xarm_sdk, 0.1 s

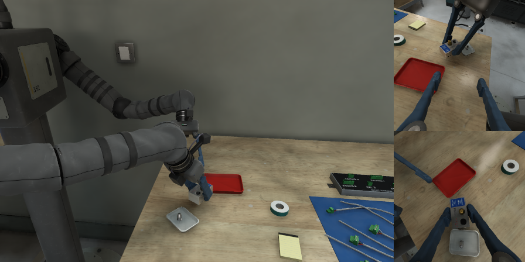R 621 -266 60, 33 37 -87, 75 -67 0, 39. L 580 -138 73, 0 -71 -71, -100 0 0, 95. Camera 573 -866 528, 6 91 -41, 100 -6 0
right.set_servo_cartesian([620.6, -265.7, 60.1, 179.8, -29.8, 48.3])
right.set_gripper_position(270)
left.set_servo_cartesian([579.9, -137.9, 72.9, 179.7, -44.9, -89.8])
left.set_gripper_position(654)

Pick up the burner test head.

right.set_servo_cartesian([602.0, -243.0, 57.1, 179.8, -29.8, 66.8])
right.set_gripper_position(175)
left.set_servo_cartesian([579.9, -137.9, 73.2, 179.6, -45.0, -89.8])
